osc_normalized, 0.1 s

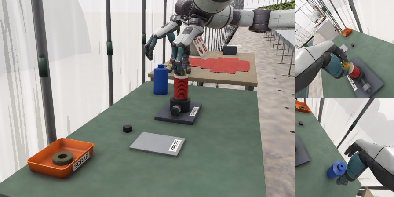R 907 -193 951, -1 0 -100, 87 50 -1, 101, tips 21 -3 153, 30 118 155, 6 118 154. L 761 56 948, -1 1 -100, -25 -97 -1, 23, tips 20 -35 153, 34 -78 155, 9 -78 154. Base. Camera 556 1124 1171, 29 -91 -31, -95 -31 1

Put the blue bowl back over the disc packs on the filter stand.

[0.006, 0.002, -0.016, 0.000, 0.000, 0.000, -0.57, -0.002, 0.046, 0.006, 0.000, -0.035, -0.001, 0.000, -0.021, -0.001, -0.005, 0.002, 0.000, 0.004, 0.004, -0.167, 0.86, 0.000, 0.000, 0.000, 0.000, 0.000, 0.000, 0.000, 0.000, 0.000, 0.000, 0.000, 0.000]
